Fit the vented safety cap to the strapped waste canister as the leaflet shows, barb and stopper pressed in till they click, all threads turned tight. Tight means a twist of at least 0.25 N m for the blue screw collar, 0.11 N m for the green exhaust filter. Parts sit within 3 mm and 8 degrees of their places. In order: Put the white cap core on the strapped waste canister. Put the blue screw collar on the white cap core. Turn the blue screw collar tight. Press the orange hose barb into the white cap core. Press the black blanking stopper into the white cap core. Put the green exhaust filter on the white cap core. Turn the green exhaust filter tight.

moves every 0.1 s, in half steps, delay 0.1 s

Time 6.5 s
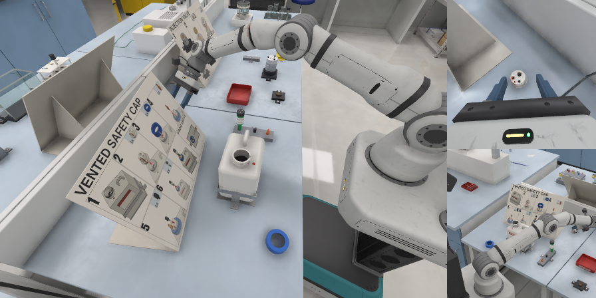C549 R449631420451571449428500570063e550558401

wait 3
R499508488
R496516478
R494524475
R493528480
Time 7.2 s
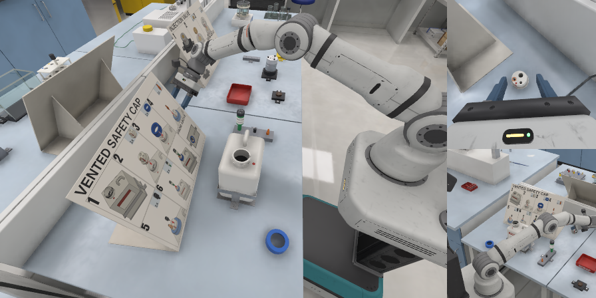C549 R449633418451571450428500570063e549558400

R493530487
R494526492
R495514496
hold
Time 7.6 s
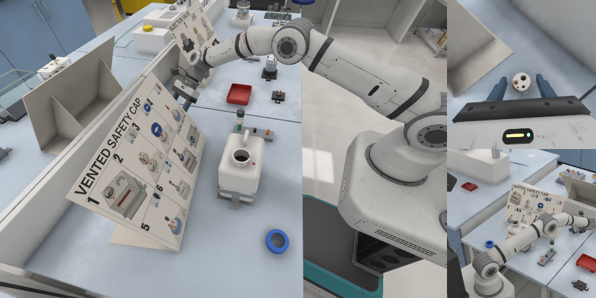C549 R447639415451571449428500570063e548561399

hold
hold
R502500499500500500460
R502500499500500500460
R500500500500500500460
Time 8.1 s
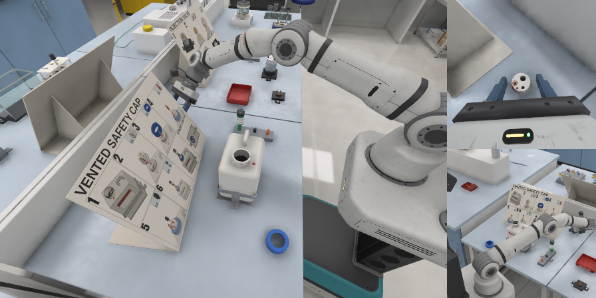C549 R447639415451571449428500570060e548561399

R500498500500500500460
R500500500500500500460
R500500500500500500490
R500500500500500500490
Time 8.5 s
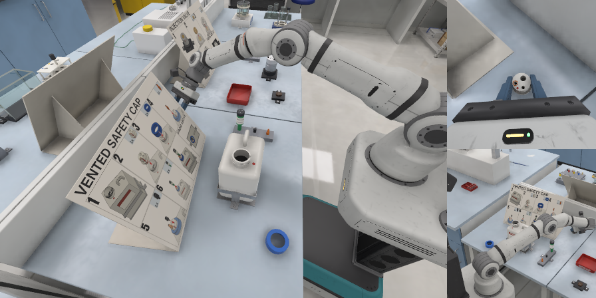C549 R447639415451571449428500570036e548561399

R501500502500500500490
hold
hold
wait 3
R503478498
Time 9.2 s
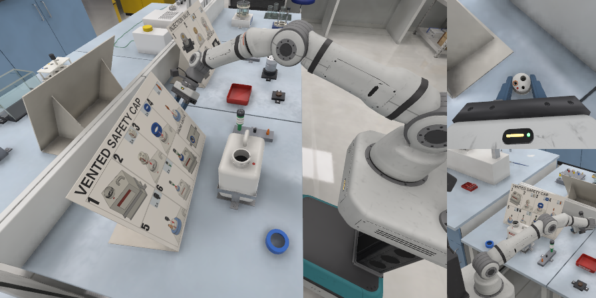C549 R447639415451571449428500570036e548561399

R508454494502502499500
R528432487505508496500
R552430477509514491500
R574434466509520489500
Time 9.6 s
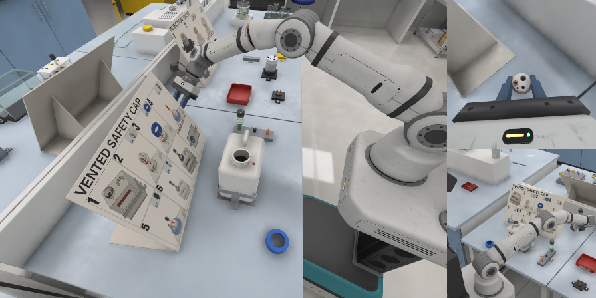C549 R449632414450572452430500572036e550552397

R584444456511524487500
R585448446507524490500
R576446438503520493500
R567444429498518501500
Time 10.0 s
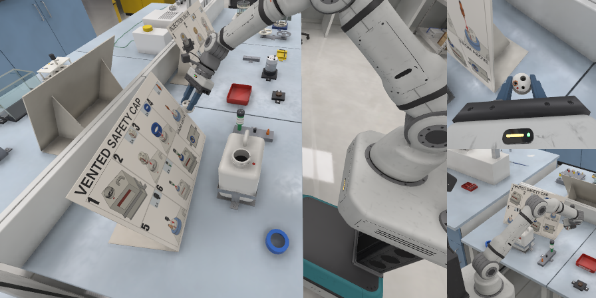C549 R465620406448578465443499582036e562523386

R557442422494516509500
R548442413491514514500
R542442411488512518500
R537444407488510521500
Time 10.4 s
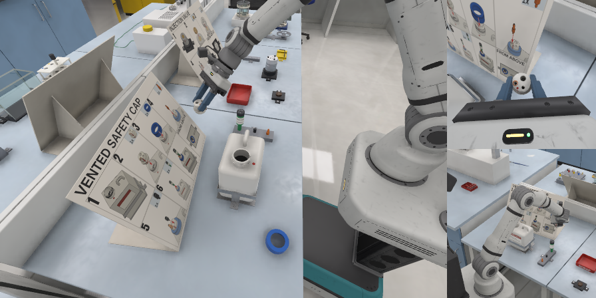C549 R478608390440574469453499588036e575506374

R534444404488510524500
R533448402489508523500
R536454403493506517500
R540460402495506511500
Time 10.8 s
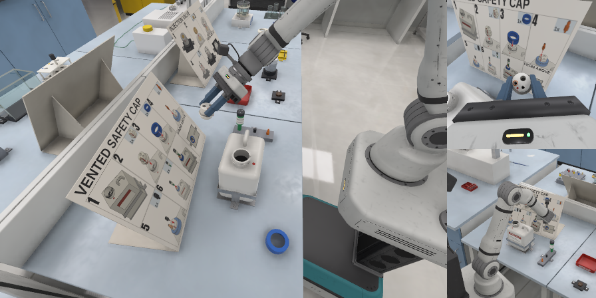C549 R486596368426559469461500592036e591494360

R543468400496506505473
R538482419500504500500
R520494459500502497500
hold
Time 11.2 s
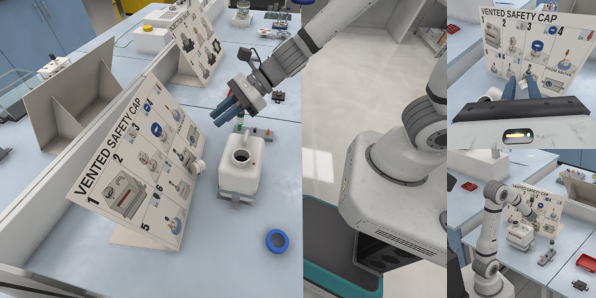C549 R494590350423557471464500593019e600489352

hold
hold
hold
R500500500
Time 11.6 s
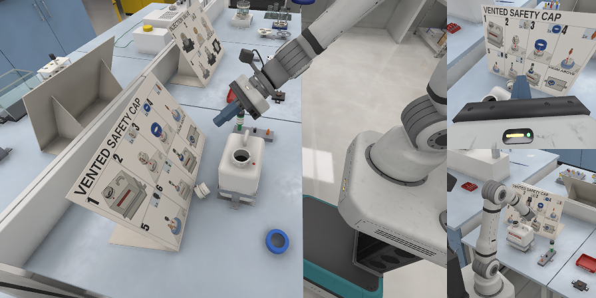C549 R494590349423557471464500593000e601489352

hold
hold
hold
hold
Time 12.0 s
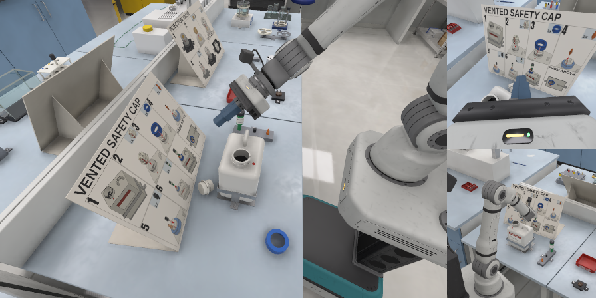C549 R494590349423557471464500593000e601489352

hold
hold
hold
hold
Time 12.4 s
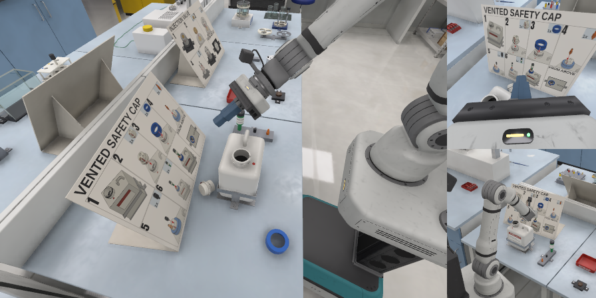C549 R494590349423557471464500593000e601489352

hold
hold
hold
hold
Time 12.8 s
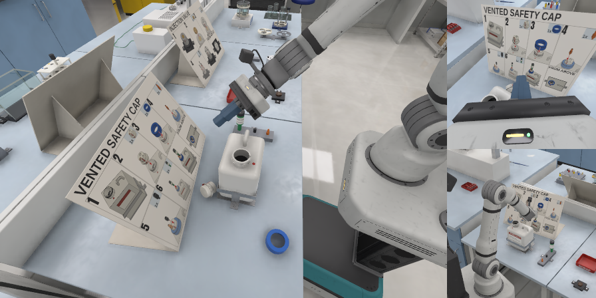C549 R494590349423557471464500593000e601489352

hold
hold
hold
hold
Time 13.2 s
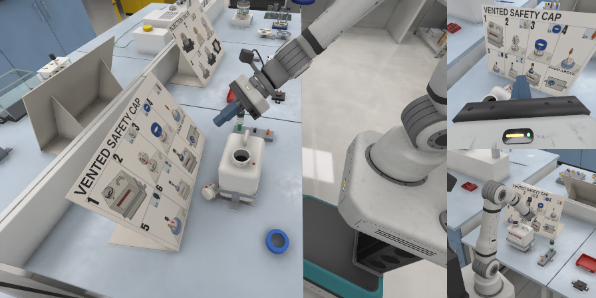C549 R494590349423557471464500593000e601489352

R500500493503484498510
R497502485504464495518
R496506478507442493500
R498510474510428490523
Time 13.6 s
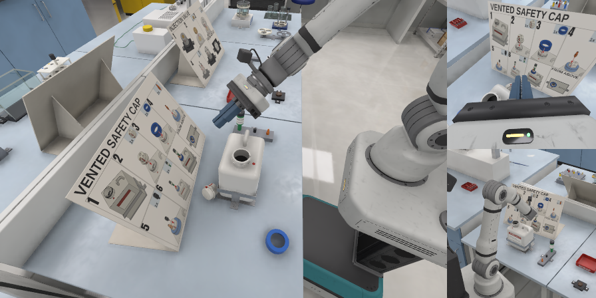C549 R494590348428559463454499589007e599490353

R501510474515418489500
R502512476519414492516
R504514478521414492500
R502514479521414495512
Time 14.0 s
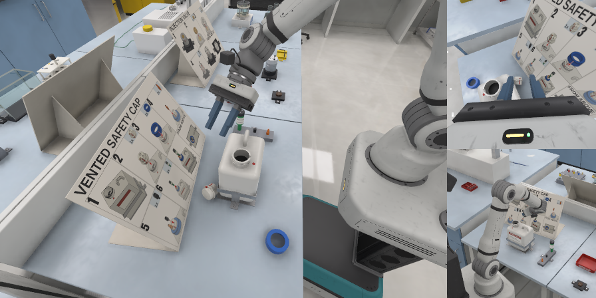C549 R494593343461568438414496550038e586495358

R500516480522414496500
R497518482523414498508
R494520482522412499500
R491522484520412500500
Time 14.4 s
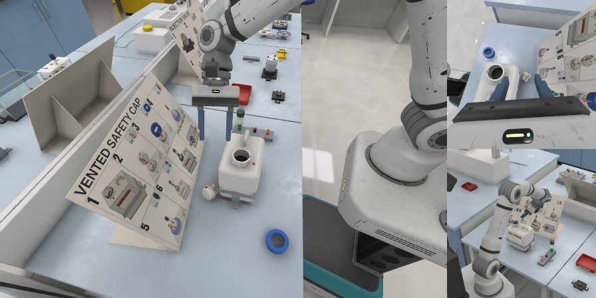C549 R494596339502580439401495490057e572504357

R487528485521412502500
R483530483520412503500
R483532480520412503500
R484532477521412502500
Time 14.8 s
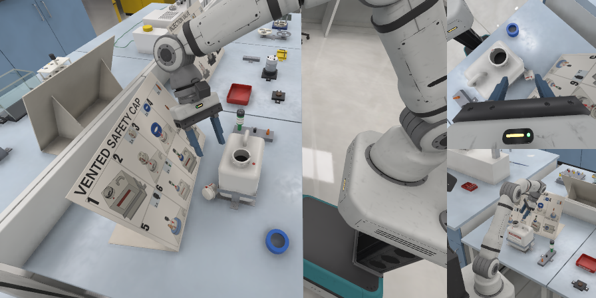C549 R492601335533587464426500432057e557515350

R486530473521412502500
R486528471520412503500
R487526468516412506500
R489526464515412504500
